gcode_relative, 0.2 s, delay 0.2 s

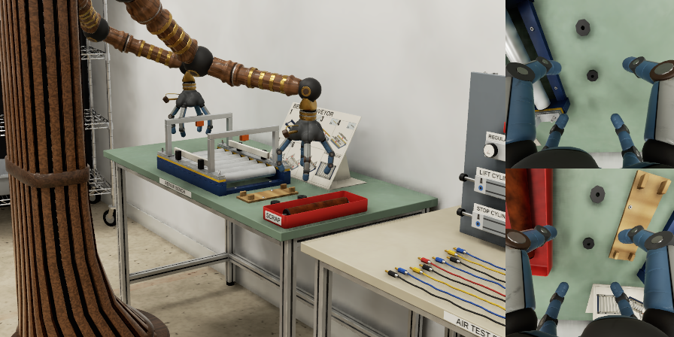R 668 -419 918, 0 7 -100, 56 82 6, 145, tips 0 -87 179, 78 0 179, 0 77 179, -78 0 179. L 668 387 920, -1 -7 -100, -56 82 -6, 146, tips 0 87 179, 78 0 179, 0 -79 179, -78 0 179. Base. Camera -933 -2466 1568, 54 80 -24, 83 -56 0

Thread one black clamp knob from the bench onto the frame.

T1 G91 G1 X0.2 Y-0.3 Z-19.8 A1.3 B0.6 C-3.2 S113.3
T1 M100 (thumb) 0.0 6.6 0.0
T1 M100 (index) -7.0 0.0 0.0
T1 M100 (middle) 0.0 -7.0 0.0
T1 M100 (ring) 7.0 0.0 0.0
T2 G91 G1 X-0.2 Y0.6 Z-19.6 A-0.8 B0.2 C3.2 S114.2
T2 M100 (thumb) 0.0 -6.8 0.0
T2 M100 (index) -7.0 0.0 0.0
T2 M100 (middle) 0.0 6.9 0.0
T2 M100 (ring) 7.0 0.0 0.0
